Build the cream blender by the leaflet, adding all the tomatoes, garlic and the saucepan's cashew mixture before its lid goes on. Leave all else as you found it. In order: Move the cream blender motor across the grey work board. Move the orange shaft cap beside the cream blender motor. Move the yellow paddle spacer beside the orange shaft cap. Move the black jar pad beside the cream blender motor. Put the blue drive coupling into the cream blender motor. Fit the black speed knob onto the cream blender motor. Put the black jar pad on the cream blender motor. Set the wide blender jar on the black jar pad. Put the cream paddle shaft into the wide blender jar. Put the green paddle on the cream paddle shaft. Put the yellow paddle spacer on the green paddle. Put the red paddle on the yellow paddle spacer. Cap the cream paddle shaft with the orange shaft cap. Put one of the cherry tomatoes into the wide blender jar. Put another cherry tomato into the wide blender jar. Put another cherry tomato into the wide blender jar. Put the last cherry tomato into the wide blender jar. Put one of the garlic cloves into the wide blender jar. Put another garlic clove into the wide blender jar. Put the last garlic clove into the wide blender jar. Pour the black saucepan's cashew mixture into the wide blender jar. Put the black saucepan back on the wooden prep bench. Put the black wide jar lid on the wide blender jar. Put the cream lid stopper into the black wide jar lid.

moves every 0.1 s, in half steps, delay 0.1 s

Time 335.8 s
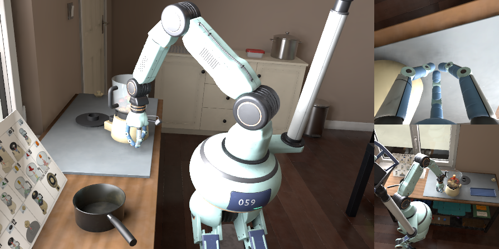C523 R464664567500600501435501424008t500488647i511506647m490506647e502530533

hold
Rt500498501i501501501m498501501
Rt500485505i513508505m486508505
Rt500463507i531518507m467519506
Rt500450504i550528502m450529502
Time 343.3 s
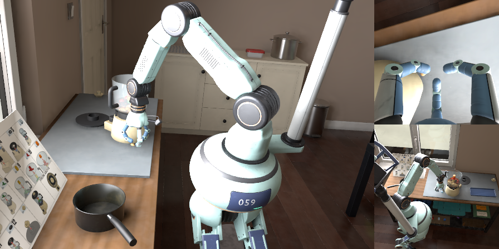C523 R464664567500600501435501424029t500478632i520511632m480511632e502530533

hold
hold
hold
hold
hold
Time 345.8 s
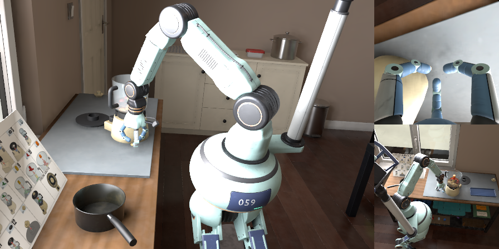C523 R461665570497599510431506428029t500478632i520511632m480511632e500532531

R497500503501500501500
hold
hold
hold
hold
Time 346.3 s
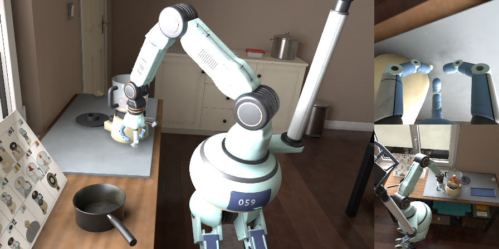C523 R460665571496599512431506428029t500478632i520511632m480511632e500532531

hold
hold
hold
hold
hold
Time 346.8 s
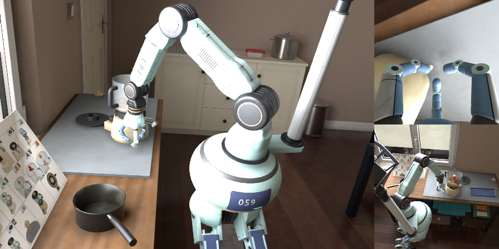C523 R460665571496599512431506428029t500478632i520511632m480511632e500532531

hold
hold
hold
hold
hold
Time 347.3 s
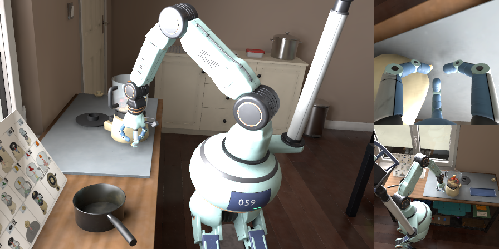C523 R460665571496599512431506428029t500478632i520511632m480511632e500532531

hold
hold
hold
hold
hold
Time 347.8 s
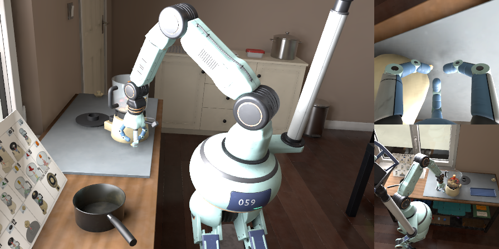C523 R460665571496599512431506428029t500478632i520511632m480511632e500532531

hold
hold
hold
hold
hold
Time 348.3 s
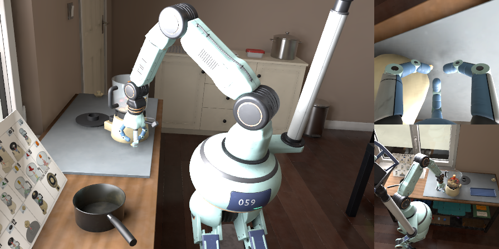C523 R460665571496599512431506428029t500478632i520511632m480511632e500532531

hold
hold
hold
hold
hold
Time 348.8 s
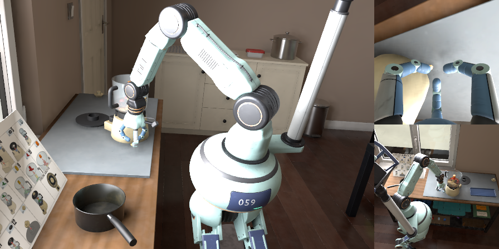C523 R460665571496599512431506428029t500478632i520511632m480511632e500532531

hold
hold
hold
hold
hold
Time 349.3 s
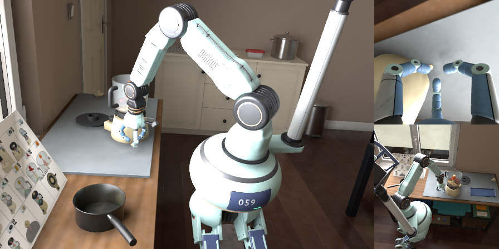C523 R460665571496599512431506428029t500478632i520511632m480511632e500532531

hold
hold
hold
hold
hold
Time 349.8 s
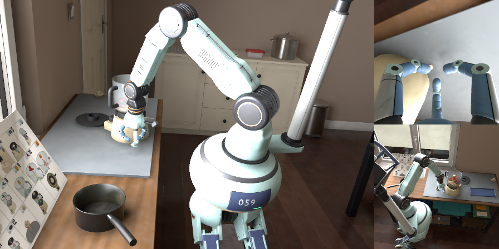C523 R460665571496599512431506428029t500478632i520511632m480511632e500532531

hold
hold
hold
hold
hold
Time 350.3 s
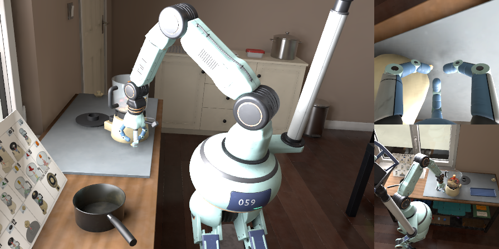C523 R460665571496599512431506428029t500478632i520511632m480511632e500532531

hold
hold
hold
hold
hold
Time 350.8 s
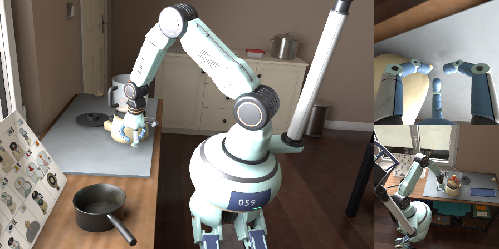C523 R460665571496599512431506428029t500478632i520511632m480511632e500532531

hold
hold
R499508510499502499500
R496516519
R495518520
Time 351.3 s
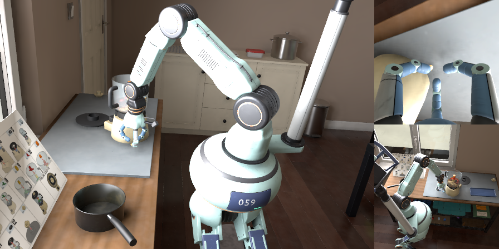C523 R460666572497599512430506428029t500478632i520511632m480511632e499533532

R496518513497500500500
R499518507
R500516503
R500510500
hold
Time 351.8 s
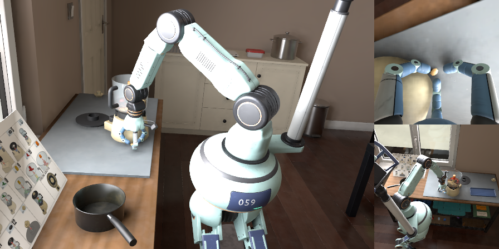C523 R459671575497599510430505429029t500478632i520511632m480511632e498537536

hold
hold
hold
hold
hold
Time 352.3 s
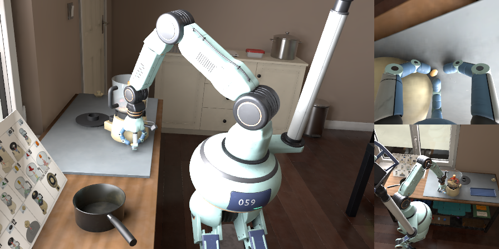C523 R460671575497599510430505429029t500478632i520511632m480511632e498537536

hold
hold
R500502500
hold
R500504500
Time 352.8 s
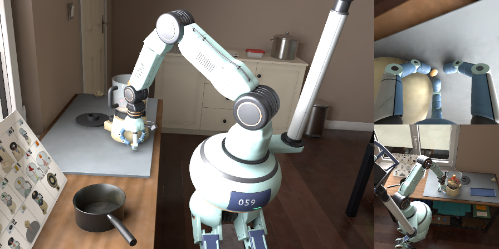C523 R459671575497599510430505429029t500478632i520511632m480511632e498537536

Rt500504500i496498500m504497500
hold
Ri496498500m504498500
Rt500500499i499499499m502499499
Rt500502499i496498498m504498498
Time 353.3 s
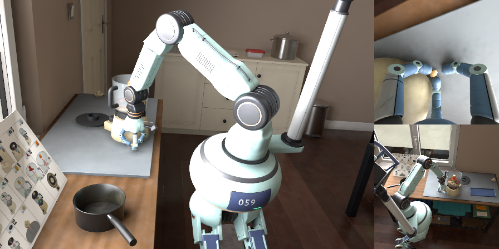C523 R460672575497599510430505429021t500482632i516509632m484509633e497538536

R500502500t500503499i496498498m504498498
Rt500501501i499500501m500500501
R499502501t500501500i499499500m501499500
R499502501t500502501i499499502m501499502
R500502503t500501500i499499500m502499500
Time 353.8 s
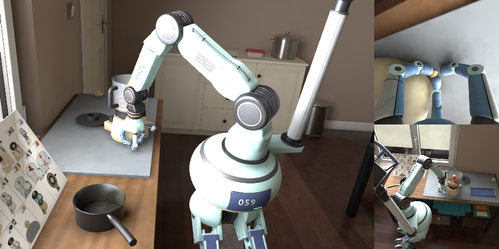C523 R459672575497599510430505429016t500483632i513508632m486508632e497538536

R499502504t500502499i497498499m504498498
R499502507t500503498i496498498m504498497
hold
Rm502499499
Rt500502500
